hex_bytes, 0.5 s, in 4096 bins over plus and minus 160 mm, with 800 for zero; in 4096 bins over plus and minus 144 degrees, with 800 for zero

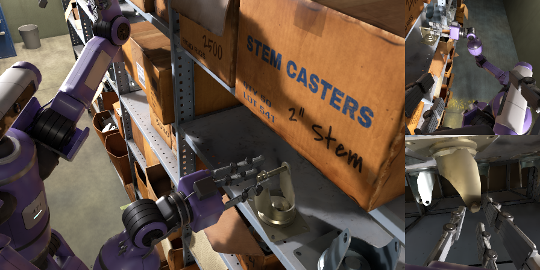R 111 519 539, 88 0 48, -45 -33 83, 29. L -292 264 823, 31 61 -73, -73 -34 -59, 128. Camera 643, 0 60 80, 100 0 0

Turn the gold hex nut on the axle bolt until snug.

8008008008077FE800E6F800800800800800800000
